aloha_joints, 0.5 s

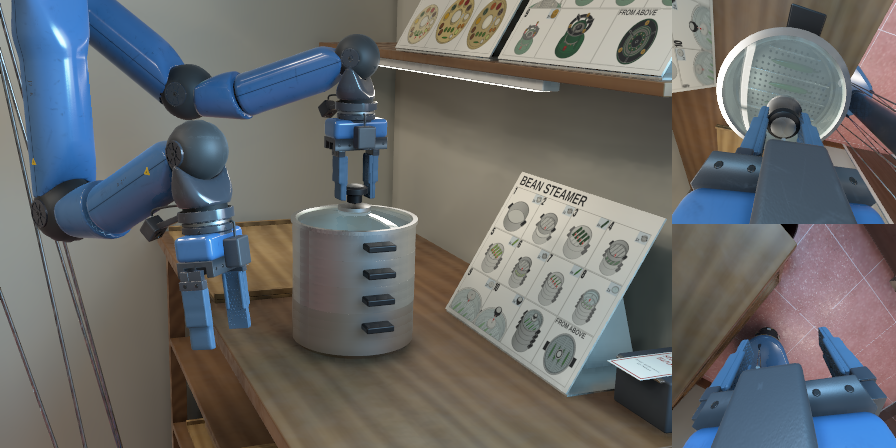R joints 60 -5 123 0 -108 -24, 250 -515 171, 9 -15 -98, -60 -80 7, 94. L joints -38 47 62 0 -109 -48, 553 -156 263, 0 0 -100, -100 -7 0, 42. Torso joints 794. Base. Camera 39 -1585 559, 31 92 -23, 95 -32 1
[-0.666, 0.819, 1.084, 0.002, -1.903, -0.834, 0.45, 1.051, -0.079, 2.142, -0.002, -1.887, -0.413, 1.00, 0.794, 0.000, 0.000, 0.000]

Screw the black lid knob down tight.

[-0.669, 0.814, 1.090, 0.002, -1.904, -1.878, 0.34, 1.052, -0.077, 2.141, -0.002, -1.887, -0.413, 1.00, 0.794, 0.000, 0.000, 0.000]
